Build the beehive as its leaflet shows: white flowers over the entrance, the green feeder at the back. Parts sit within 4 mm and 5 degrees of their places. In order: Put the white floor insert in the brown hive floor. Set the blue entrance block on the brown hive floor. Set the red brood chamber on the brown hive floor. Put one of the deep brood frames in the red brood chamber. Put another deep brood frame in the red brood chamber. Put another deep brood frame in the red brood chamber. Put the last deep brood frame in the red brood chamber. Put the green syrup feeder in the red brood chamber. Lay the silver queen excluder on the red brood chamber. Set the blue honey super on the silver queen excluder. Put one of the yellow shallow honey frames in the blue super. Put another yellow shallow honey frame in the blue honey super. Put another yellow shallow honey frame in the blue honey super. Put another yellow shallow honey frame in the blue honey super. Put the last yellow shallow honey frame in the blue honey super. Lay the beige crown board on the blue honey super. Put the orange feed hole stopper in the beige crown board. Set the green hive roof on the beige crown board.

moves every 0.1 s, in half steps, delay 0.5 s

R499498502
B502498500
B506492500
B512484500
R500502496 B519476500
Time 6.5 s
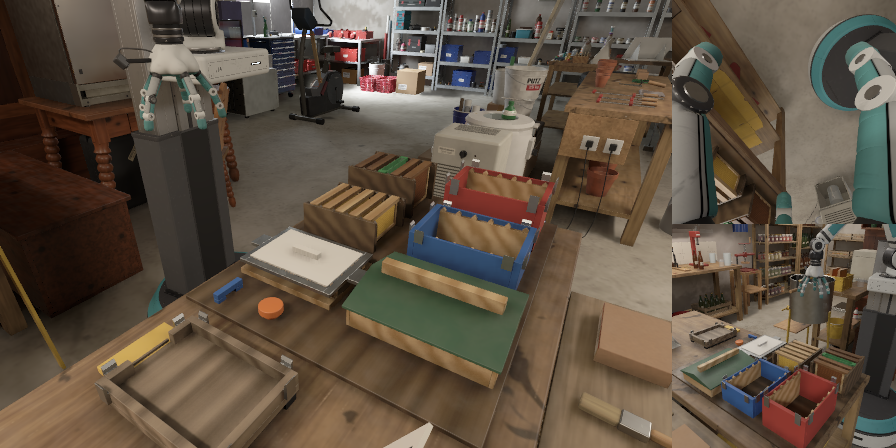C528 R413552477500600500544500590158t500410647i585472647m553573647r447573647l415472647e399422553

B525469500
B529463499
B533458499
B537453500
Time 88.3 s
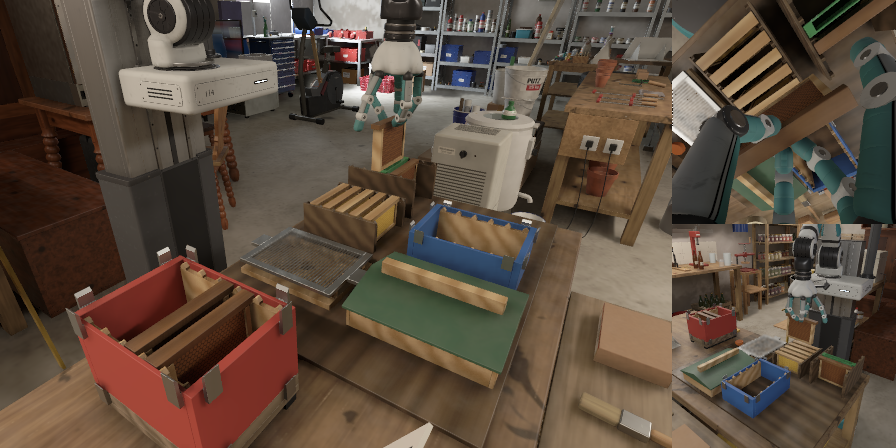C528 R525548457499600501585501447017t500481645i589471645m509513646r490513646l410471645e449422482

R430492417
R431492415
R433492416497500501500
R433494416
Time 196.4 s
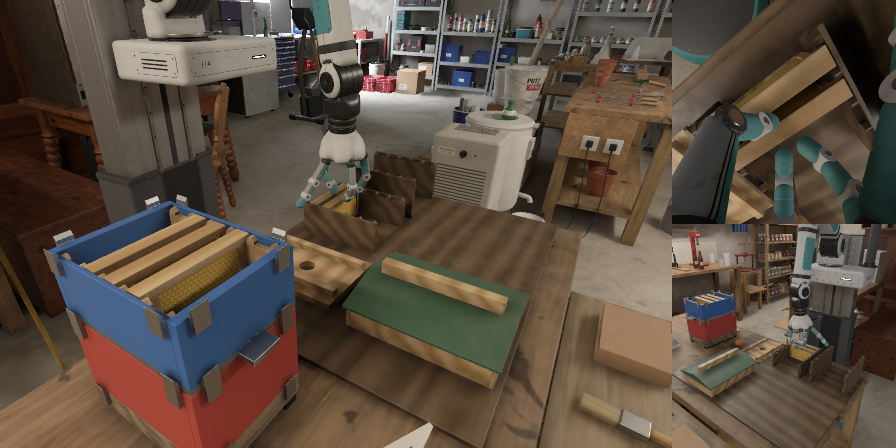C528 R504592464503600508585502447026t500479646i612463629m512517646r488517646l387463629e476432469

Rt500496502m500499501r500499501
Rt500497501m498497500r502497500
Rm497496500
Rm497496500r503496500
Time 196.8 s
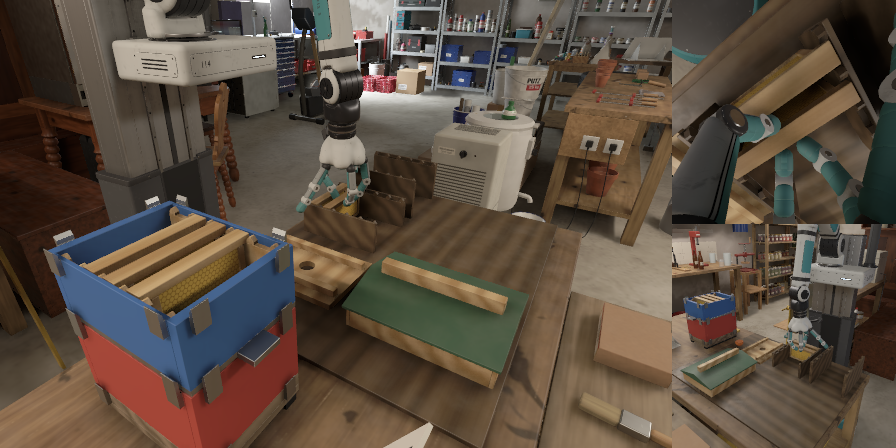C528 R504595464503600508585502447024t500481645i612463629m512517646r488517646l387463629e477434469

Rm497496500r503496500
Rt500501500i499500501m499498498r502498498l501500501
Rt500506498i496501504m497495496r503495496l504501503
Rt500509496i494502505m496493495r504493495l507502506
Ri494502505
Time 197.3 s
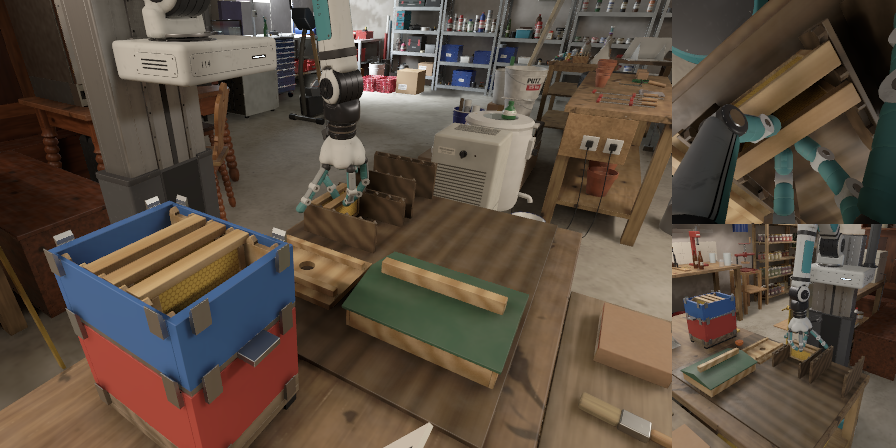C528 R504595464503600508585502447021t500481645i612463629m510515647r489515647l387463629e477434469

Ri494502505m496492496r503492496l506502505
Ri494502505l506502505
Ri494502504l506502505
Ri494502504l506502504
R497498501i494502504l505502503
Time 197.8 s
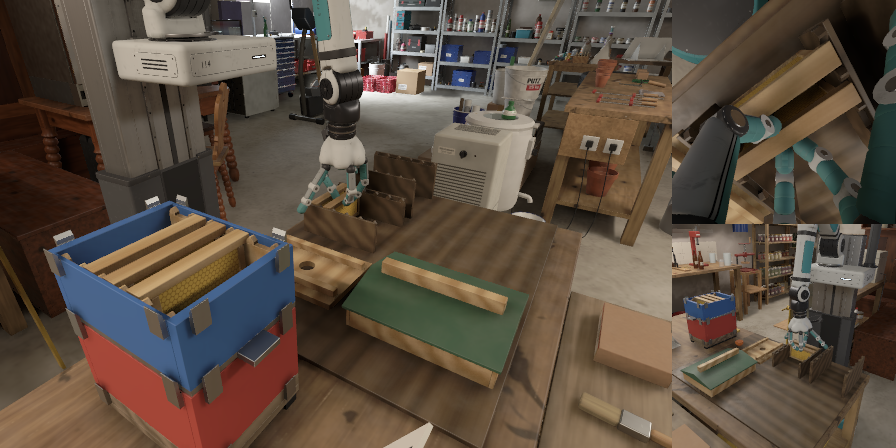C528 R504595464503600508585502447018t500482645i610464632m509514646r491514646l391464632e478434469

R497488501i494502504m497491495l502501502
R497476501i493502504l504502502
R498460499t500508496i495502503r502492496l505502503
R498446499i496501502m498492496l503501502
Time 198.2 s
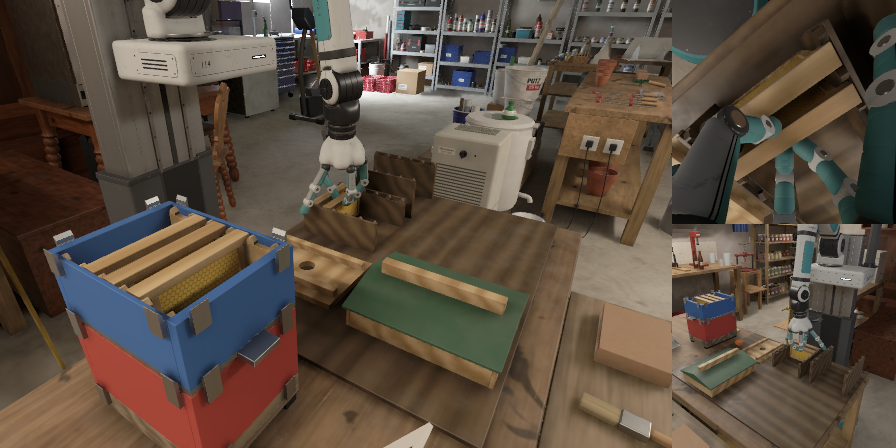C528 R504595464503600508585502447018t500483645i602466638m509514646r491514646l397466638e478434469

R497436498i497501501l504501502
R498430496
R495424492i498501501r502493497l501500500
R495420482l501501500
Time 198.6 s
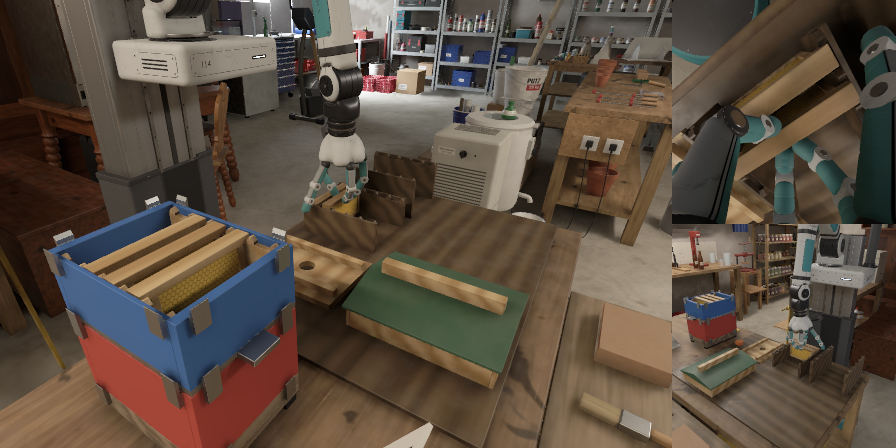C528 R504593464503600508585502447018t500482645i595469642m509513646r491513646l402468641e476432469

R487424458t500509495i499501501r501493497l502501501
R481434430
R475450413
R472462403
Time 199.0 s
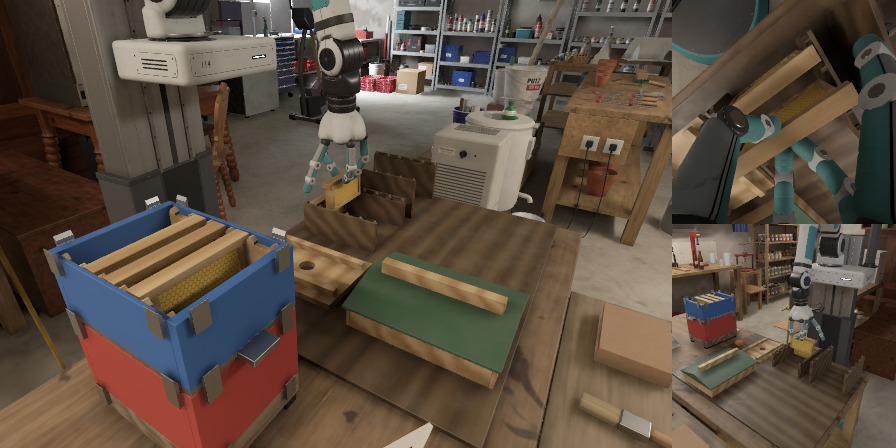C528 R504579464504600508585501447017t500482645i591470644m509513646r491513646l407470644e467422473

R471466401498500499500
R473466402m499492497l501500500
R473466402
R473466402
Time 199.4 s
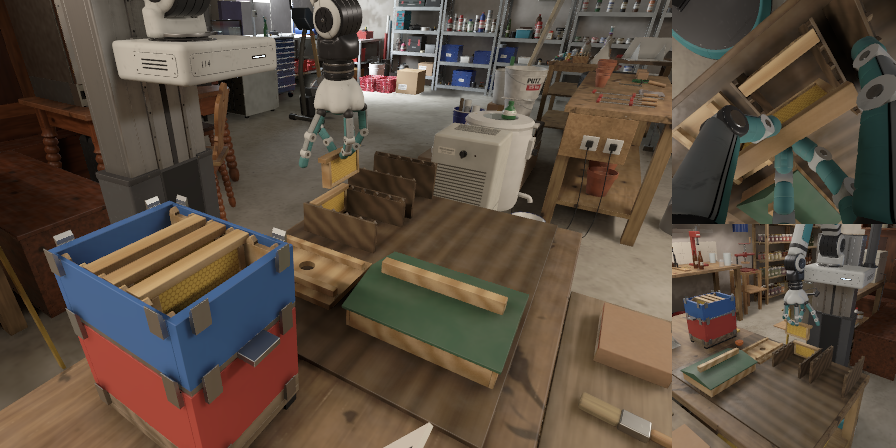C528 R502563455504600508585501447018t500482645i590471645m509513646r490513646l409471645e454413474

R473468402
R472468403498500499500
R472466403
R472466403
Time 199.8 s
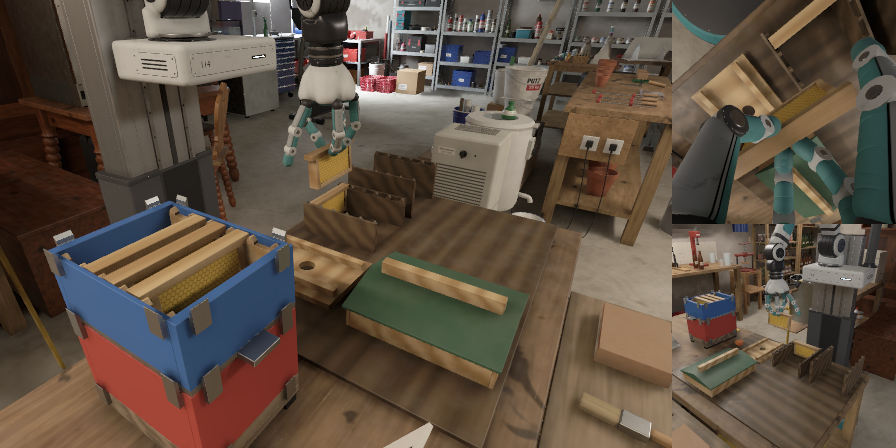C528 R496555434505600508585501447018t500482645i589471645m509513646r490513646l410471645e447411468

R474466404497500501500
R474468404t500510495m500492496r500492497
R475466403498500499500
R472466403
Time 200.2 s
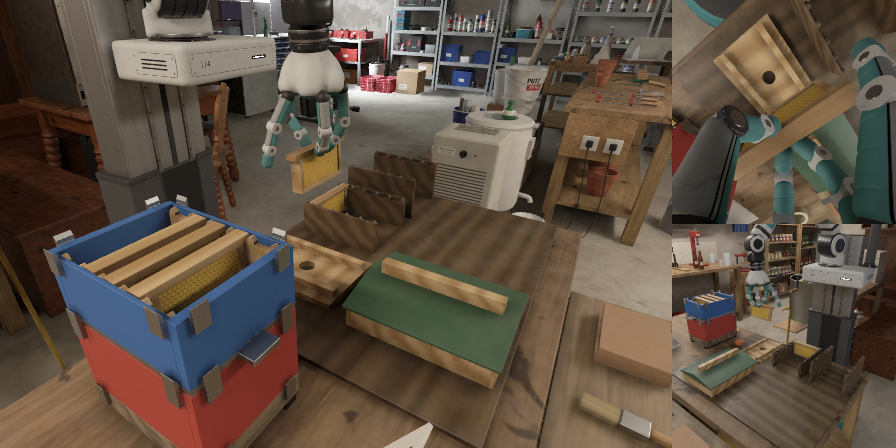C528 R491548412505600508585500447018t500482645i589471645m510513646r490513646l411471645e442412461

R472470403498500499500
R473474402
R473480402
R471484401498500499500
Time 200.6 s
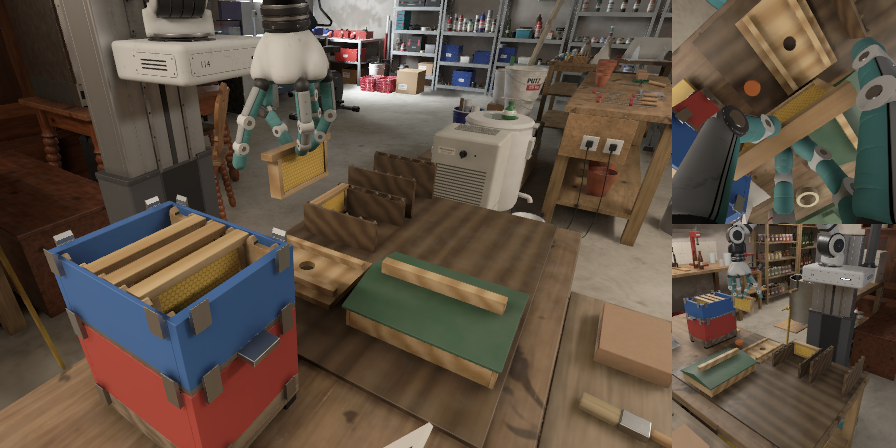C528 R485540387505600508585500447018t500482645i589471645m510513646r490513646l411471645e439416451

R471488401
R473490402
R475496406497500498500
R478502417
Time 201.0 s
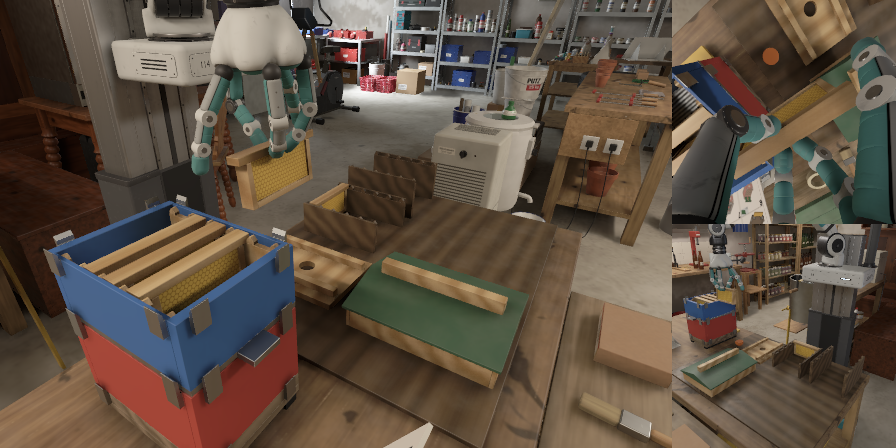C528 R480535368506600508585499447018t500482645i589471645m510513646r490513646l411471645e438422443

R482512443
R490518467
R496512488
hold
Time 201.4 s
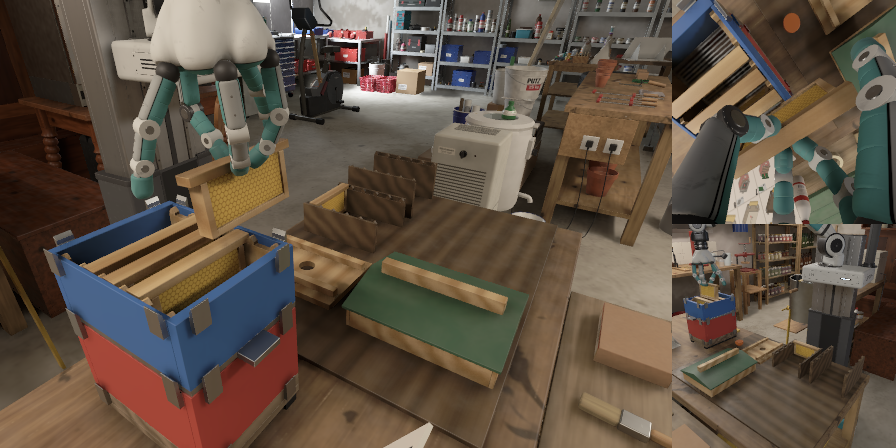C528 R475532345506600508585498447018t500482645i589471645m510513646r490513646l411471645e437434430

hold
Rt500511494m501492497r499492497
hold
R500496504
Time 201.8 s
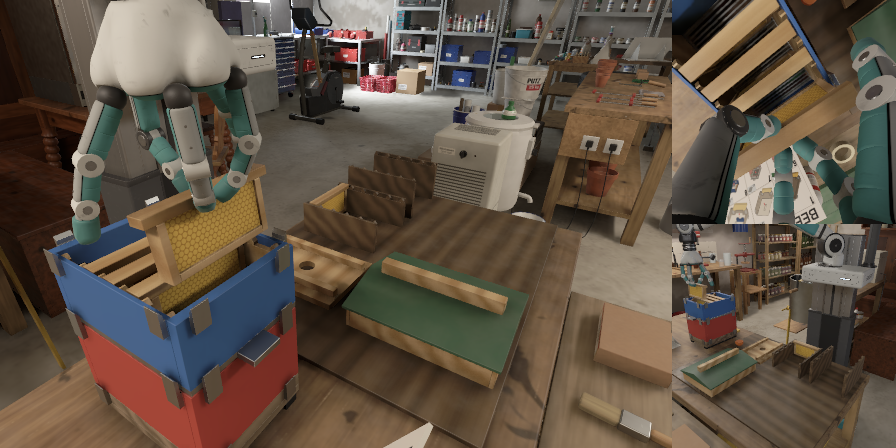C528 R471535331507599507585497447018t500482645i589471645m510513646r490513646l411471645e437447421

R500496507
hold
hold
hold
R499508502503500509500
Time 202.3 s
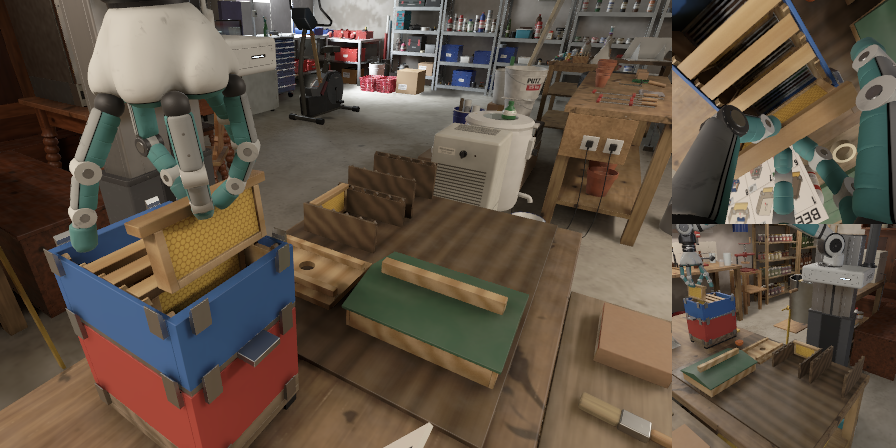C528 R471535331507600506585497447018t500482645i589471645m510513646r490513646l411471645e437447421

R501520503506500516500
R503534502504498512500
R501540503501498506500
R498546503
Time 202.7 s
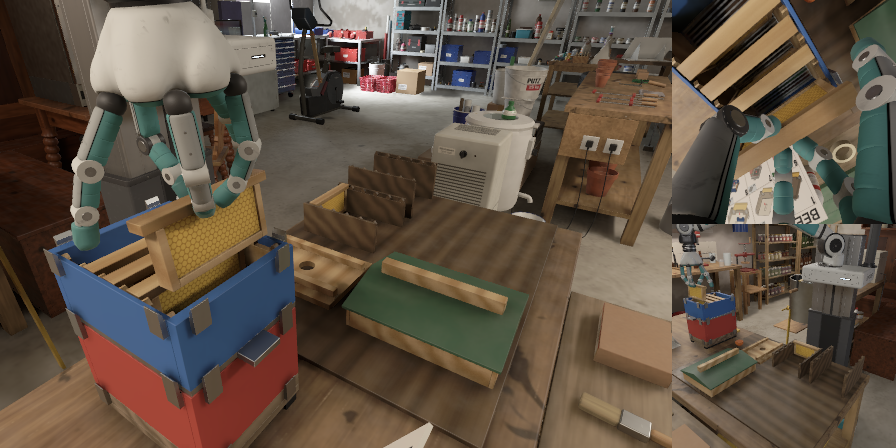C528 R471535331507600506585497447018t500482645i589471645m510513646r490513646l411471645e437446421

R497546505
R498536503
R501524503
R501516503
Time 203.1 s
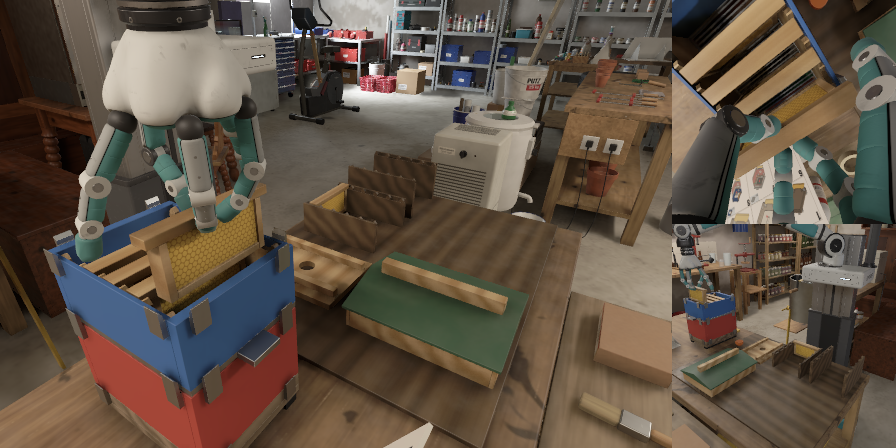C528 R472540331499600509585505448018t500482645i589471645m510513646r490513646l411471645e439453419

R498514503
R498512503m502493498
R498510503
R501506503
